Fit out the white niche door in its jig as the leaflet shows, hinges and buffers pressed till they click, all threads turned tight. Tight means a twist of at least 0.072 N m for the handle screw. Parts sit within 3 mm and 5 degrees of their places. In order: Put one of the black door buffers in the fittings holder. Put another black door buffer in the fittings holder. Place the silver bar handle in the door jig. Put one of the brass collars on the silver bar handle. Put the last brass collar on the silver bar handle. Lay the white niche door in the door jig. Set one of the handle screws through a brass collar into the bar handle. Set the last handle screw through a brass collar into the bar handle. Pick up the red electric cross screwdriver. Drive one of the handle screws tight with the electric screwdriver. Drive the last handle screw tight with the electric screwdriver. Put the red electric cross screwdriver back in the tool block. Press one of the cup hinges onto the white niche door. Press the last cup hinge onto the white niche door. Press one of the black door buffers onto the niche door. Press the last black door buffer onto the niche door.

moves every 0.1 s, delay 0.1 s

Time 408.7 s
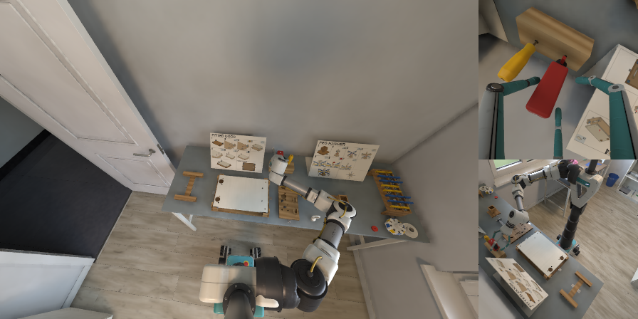C555 R566742421516568571402500522084t500452700i542524700m459524699e612688300

hold
R498493493
R496486486
R494476476
R495468468500502501500t500503500i498499500m502498500
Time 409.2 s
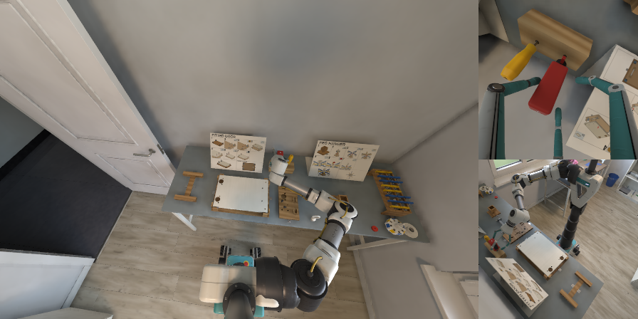C555 R565738417516568571402500522084t500452700i542524700m459524699e614687298

R503464466498507503500t500508500i493496500m507496500
R514462467496514507500t500512500i490494500m510494500
R526460469494522511500t500512500i489494500m510494500
R536459469493528514500t500512500i489494500m510494500e514477492
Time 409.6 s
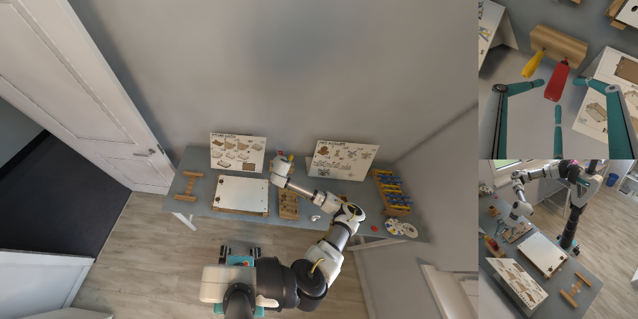C555 R569726406521571567406495535061t500464700i532519700m468518700e619682295

R544461467493534515500t500512500i489494500m511494500
R550466465493538515500t500511500i490494500m511494500
R553476464494542514500t500506498i492495498m508496498
R554487463495543513500t500502500i498499500m501499500
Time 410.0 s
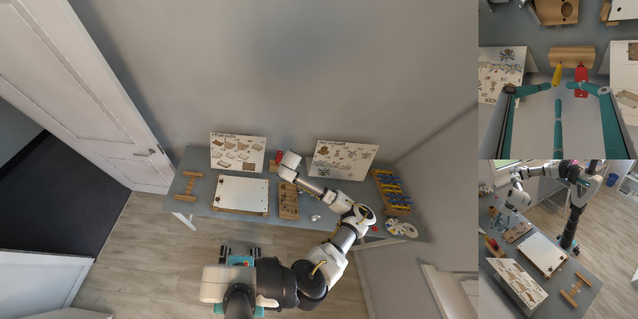C555 R586716394531581550430483570032t500478699i519511699m481511699e623676292

R554502463496545510500t500503499i496498499m504498499
R554515463497545507500t500512497i485492495m514492496
R552527465499544504500t500503499i496497499m504498499e507507486
R550536466500542502500t500496502i505503502m495503502e507509485
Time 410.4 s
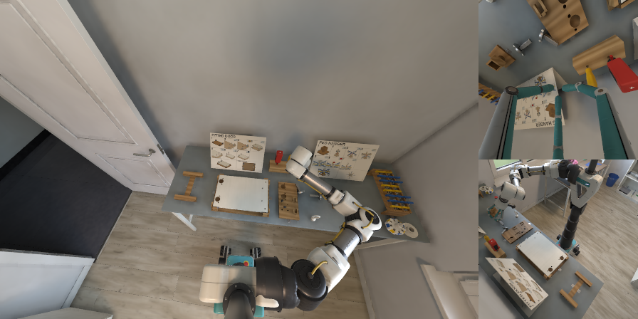C555 R604720381543586528475481595011t500486697i509506696m490506696e625676288

R547544468502540500500
R544550469502537498500
R541555472503534496500t500499500
R538558474503532495500
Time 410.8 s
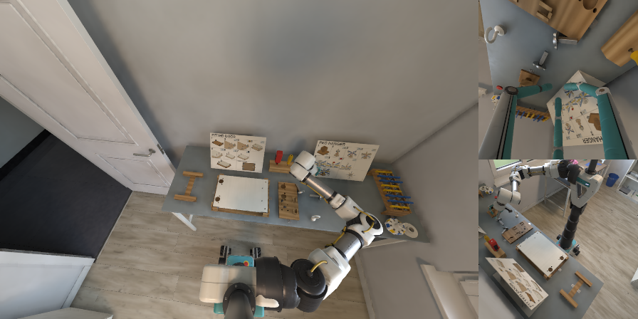C555 R621736370552585509518479596030t500479700i518511700m482511699e627681283

R535561476504529494500
R533560477504527494500
R529555479504523494500e496519494
R523547483503519495500e495515498
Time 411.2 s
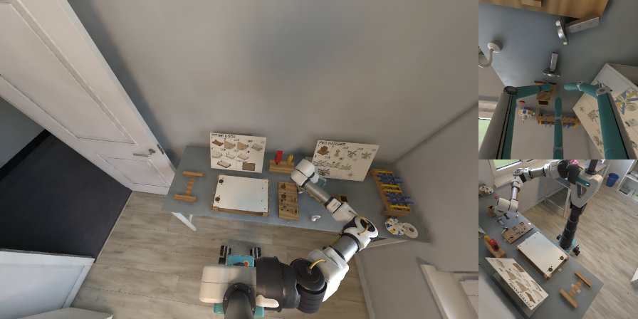C555 R633756361557582494547473584030t500479699i518511700m481511699e625689280

R514535488502513496500
R507524494
R502513497
hold
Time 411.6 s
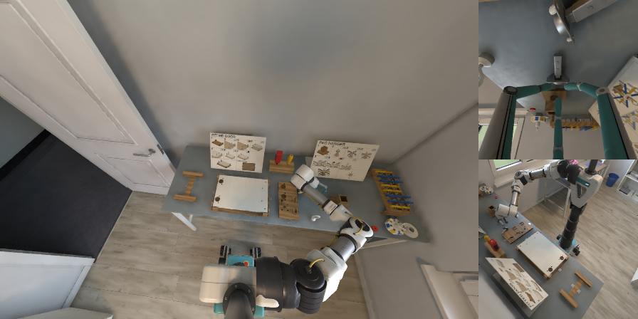C555 R637766358559580489555470578030t500479699i518511700m481511699e624692281

hold
hold
hold
R494504499
R489509500
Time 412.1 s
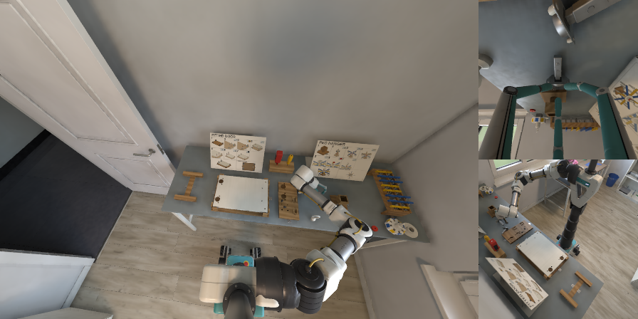C555 R637767358559580489555470578030t500479699i518511700m481511699e623693281

R483517501
R480521502501500500500
R482523502
R486522501
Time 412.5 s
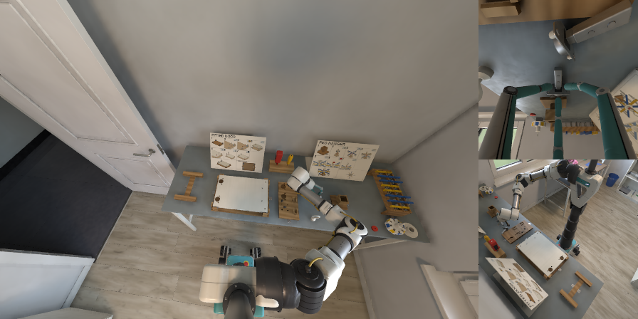C555 R631774359559580489555470578030t500479699i518511700m481511699e620697283

R491518500
R495513499
R498507499500499500500
hold
